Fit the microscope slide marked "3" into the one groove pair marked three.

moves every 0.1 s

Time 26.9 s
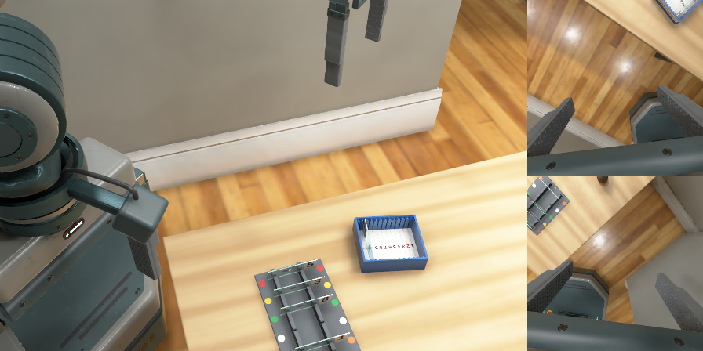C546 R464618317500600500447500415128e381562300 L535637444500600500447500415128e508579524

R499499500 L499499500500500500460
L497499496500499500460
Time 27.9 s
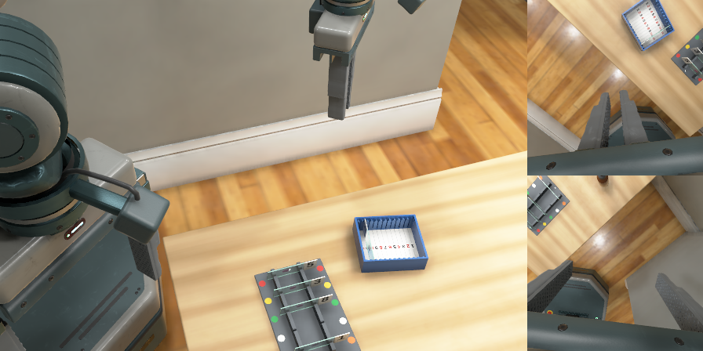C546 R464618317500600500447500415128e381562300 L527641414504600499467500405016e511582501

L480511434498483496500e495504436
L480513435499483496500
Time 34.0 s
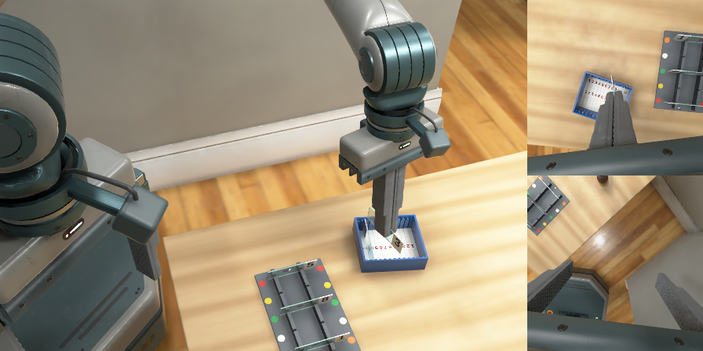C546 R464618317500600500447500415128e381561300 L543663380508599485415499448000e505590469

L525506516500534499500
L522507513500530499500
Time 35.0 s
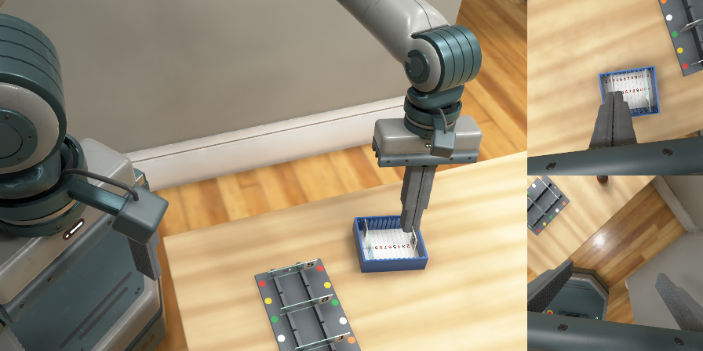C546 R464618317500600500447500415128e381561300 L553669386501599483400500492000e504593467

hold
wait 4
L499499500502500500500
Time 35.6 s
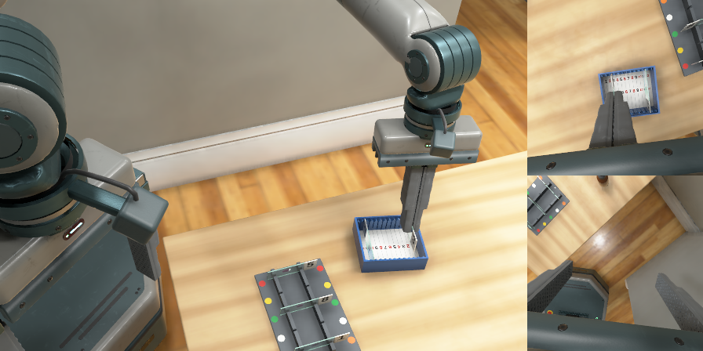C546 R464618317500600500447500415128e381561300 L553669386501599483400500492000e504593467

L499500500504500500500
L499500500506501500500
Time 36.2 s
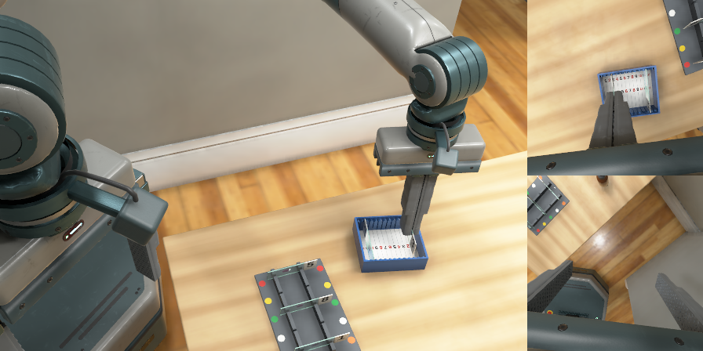C546 R464618317500600500447500415128e381561300 L553670385500600492400500493000e501592459

hold
hold
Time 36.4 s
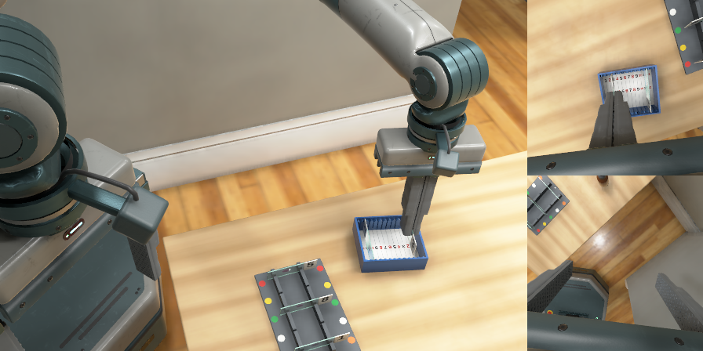C546 R464618317500600500447500415128e381561300 L553670385500600492400500493000e501592458

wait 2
L498500502
L498502502
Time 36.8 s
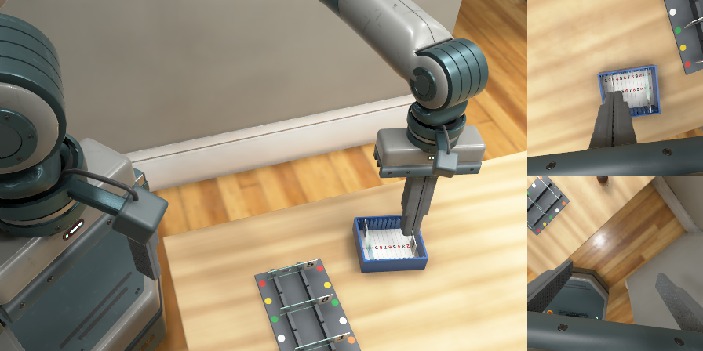C546 R464618317500600500447500415128e381561300 L553670385501600492400500493000e501592458

L498504503
L499505502
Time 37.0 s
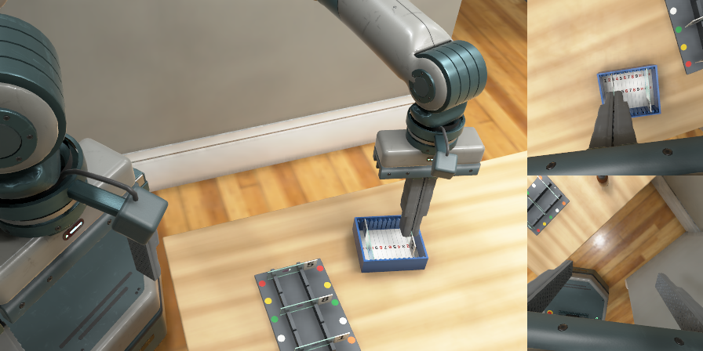C546 R464618317500600500447500415128e381561300 L553671385501600492400500493000e501592458

L499505502
L499505501
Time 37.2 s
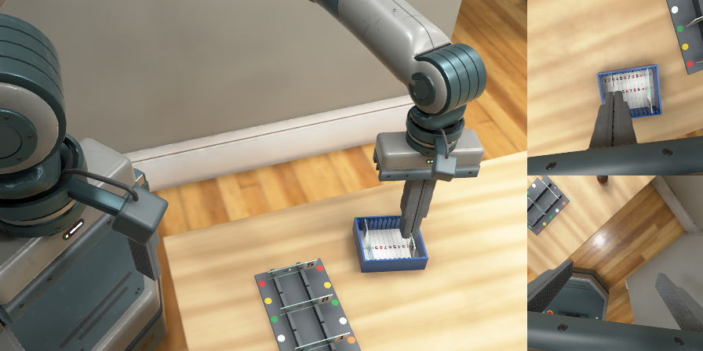C546 R464618317500600500447500415128e381561300 L553672385500600492400500493000e500593458

L498505502
L498505502
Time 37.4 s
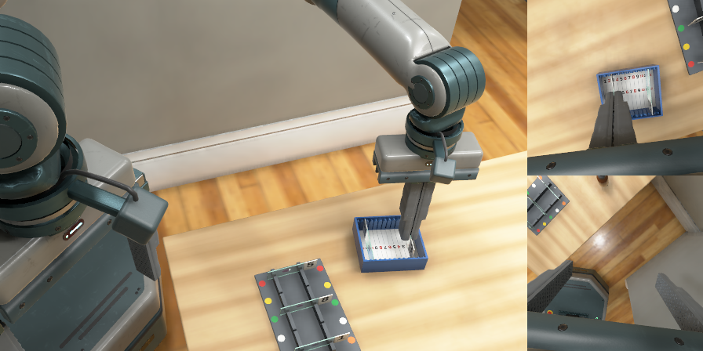C546 R464618317500600500447500415128e381561300 L553673385500600492400500493000e500594457

L499506502
L499505502
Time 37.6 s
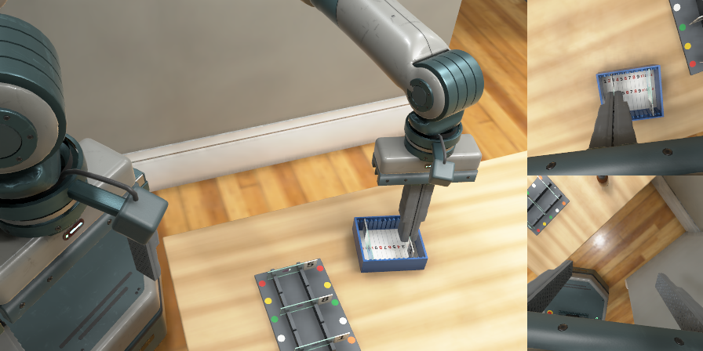C546 R464618317500600500447500415128e381561300 L553674385500600492400500493000e500594457

L499505501
L498505501
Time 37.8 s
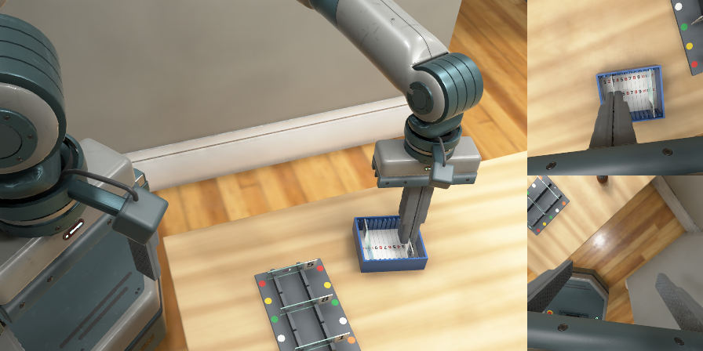C546 R464618317500600500447500415128e381561300 L553675385500600492400500493000e500595457

L498505502
L498505502
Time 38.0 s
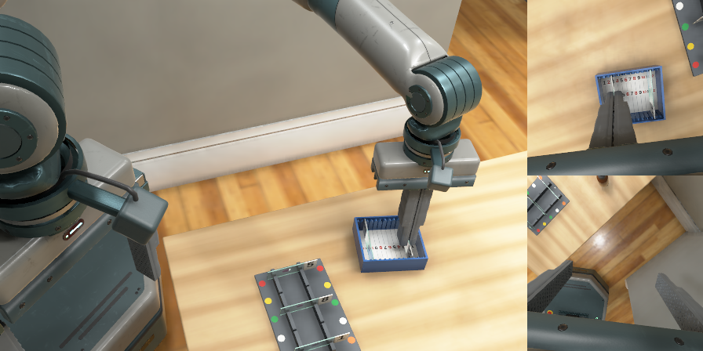C546 R464618317500600500447500415128e381561300 L553676385500600492400500493000e499595456

L499504502
L499503502
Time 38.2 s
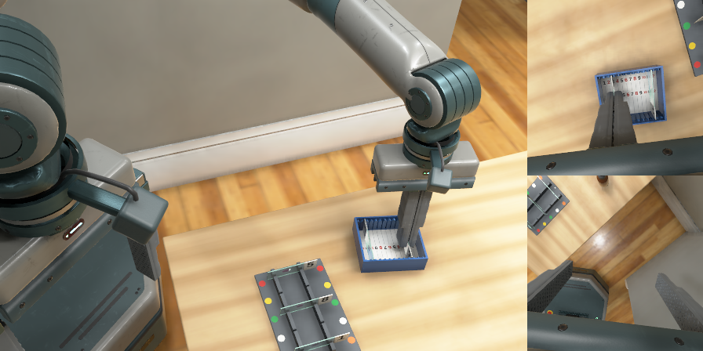C546 R464618317500600500447500415128e381561300 L553677385500600492400500493000e499596456

hold
hold
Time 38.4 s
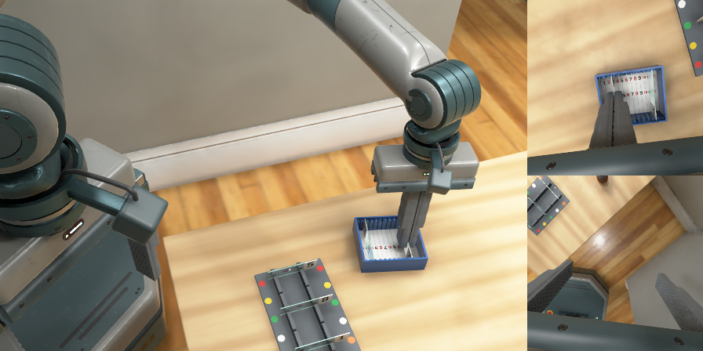C546 R464618317500600500447500415128e381561300 L553678385501600492400500493000e499596456

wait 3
L498500502
hold
hold
L498500502500500500510
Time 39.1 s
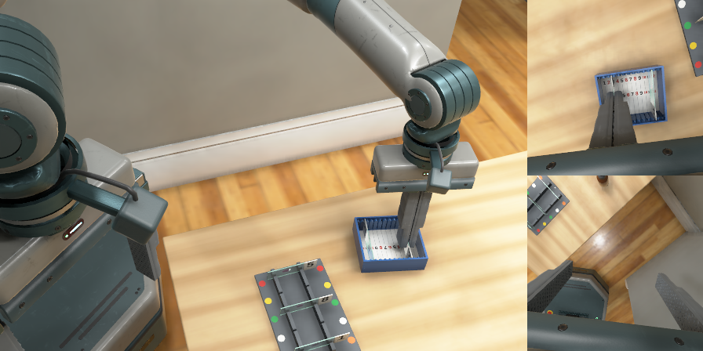C546 R464618317500600500447500415128e381562300 L553678385501600492400500493000e499596456

L498500502500500500509
hold
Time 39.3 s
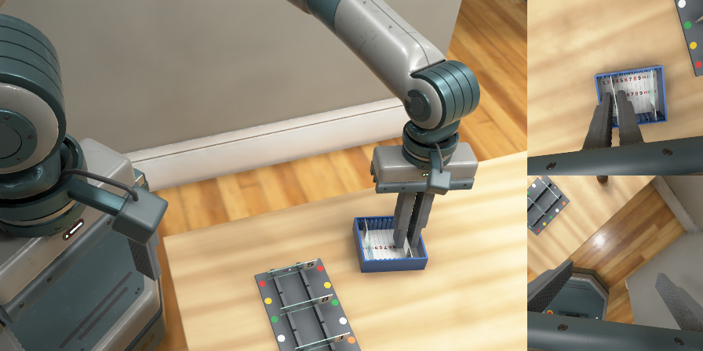C546 R464618317500600500447500415128e381562300 L553678385501600492400500493008e499597456

L498498502
L498497502
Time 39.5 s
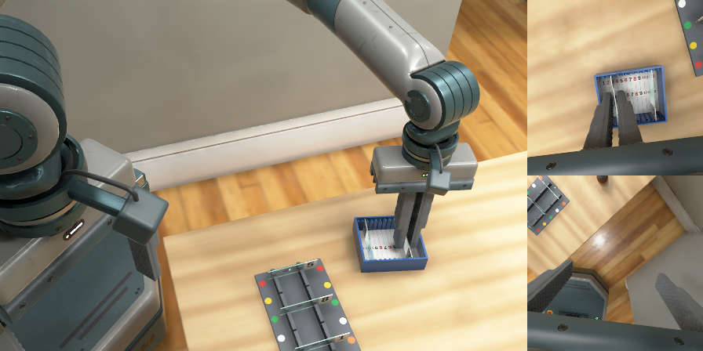C546 R464618317500600500447500415128e381562300 L553678385501600492400500493008e499597456

L498494502
L499490502
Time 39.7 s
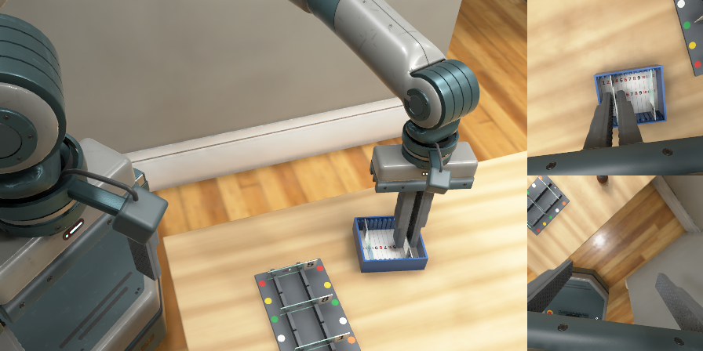C546 R464618317500600500447500415128e381561300 L553677385501600492400500493008e499596457

L499482502
L498475502
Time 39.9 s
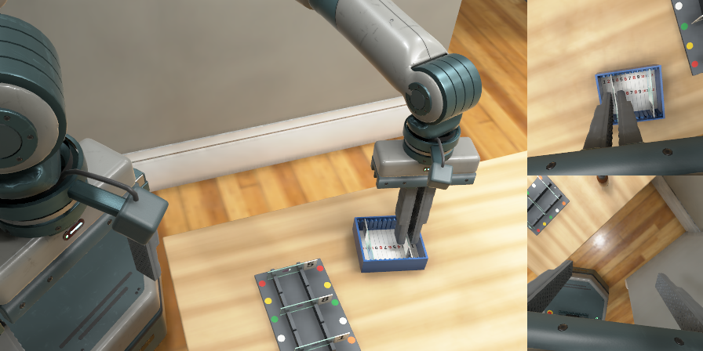C546 R464618317500600500447500415128e381561300 L553675385501600492400500493008e500595457

L498464502e505480502
L498456501500500500532
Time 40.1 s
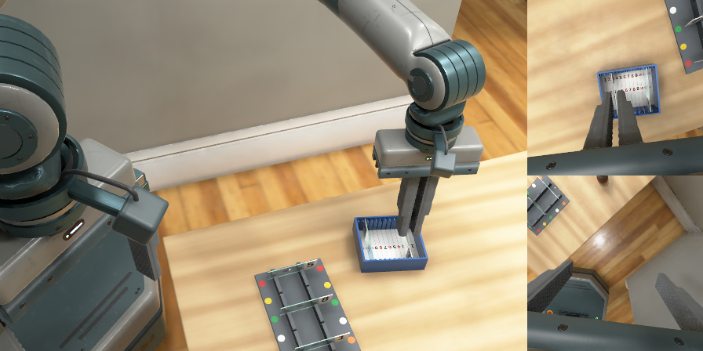C546 R464618317500600500447500415128e381562300 L553671386501600492400500493008e501593459

L499450501
L499449502
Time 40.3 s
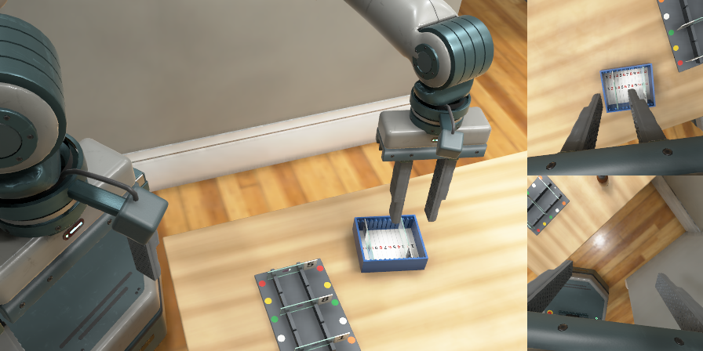C546 R464618317500600500447500415128e381562300 L553661385501600492400500493040e502588460

L498454502
L498461502
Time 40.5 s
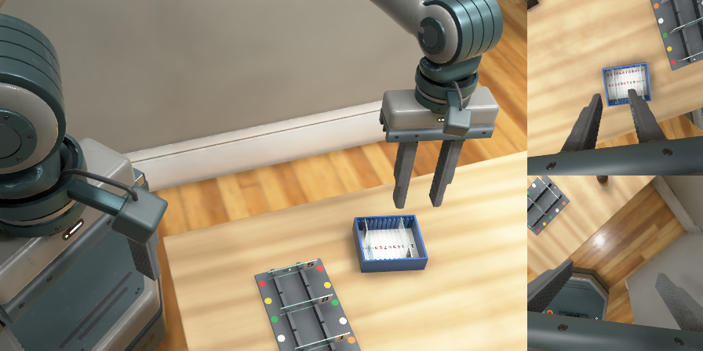C546 R464618317500600500447500415128e381562300 L553653386501600492400500493040e503584461

L498472501
L499481501
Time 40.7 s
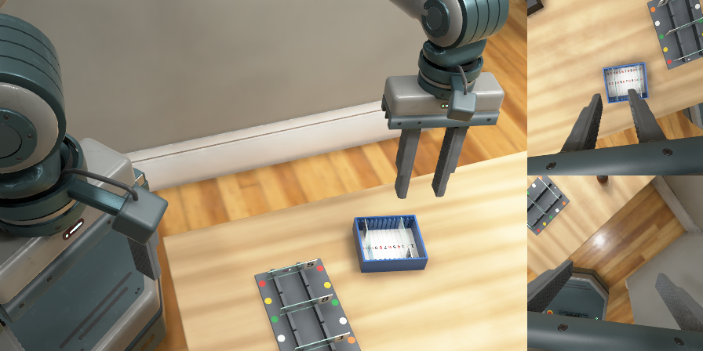C546 R464618317500600500447500415128e381562300 L553649386501600492400500493040e504581461

L499490501
hold
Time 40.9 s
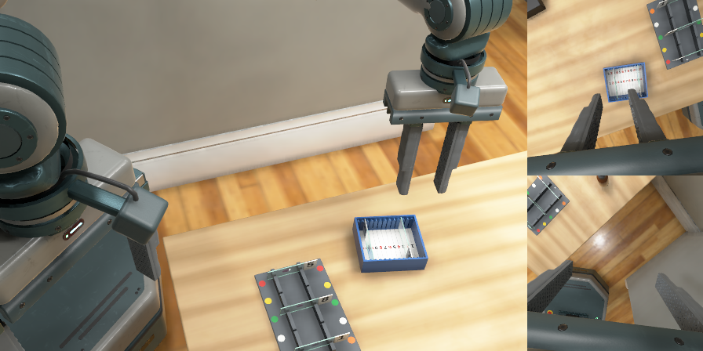C546 R464618317500600500447500415128e381562300 L553647385501600492400500493040e503580461

L498498502
hold
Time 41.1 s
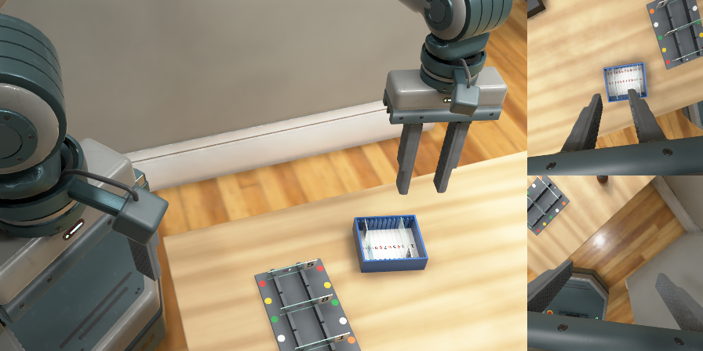C546 R464618317500600500447500415128e381562300 L553647385501600492400500493040e503580461

hold
hold
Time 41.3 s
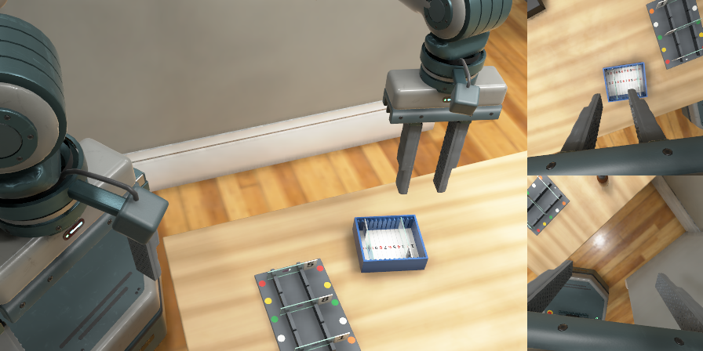C546 R464618317500600500447500415128e381562300 L553647385501600492400500493040e504580461

hold
hold
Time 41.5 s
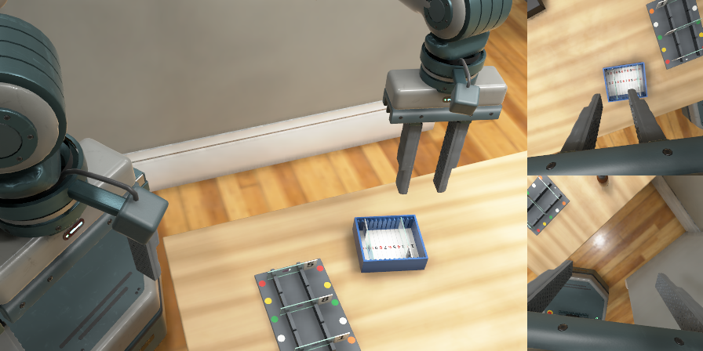C546 R464618317500600500447500415128e381562300 L553647386501600492400500493040e504580461

hold
hold
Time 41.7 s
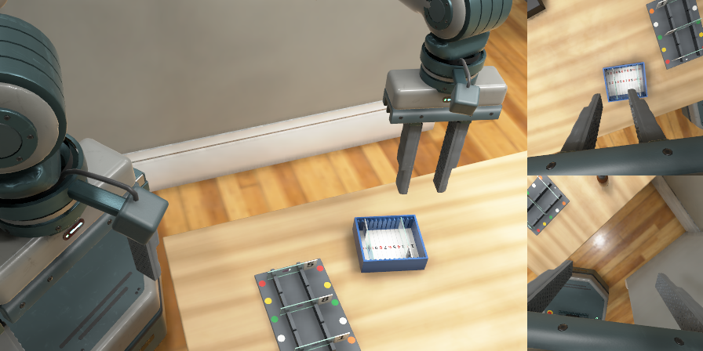C546 R464618317500600500447500415128e381562300 L553647386501600492400500493040e504580461

done
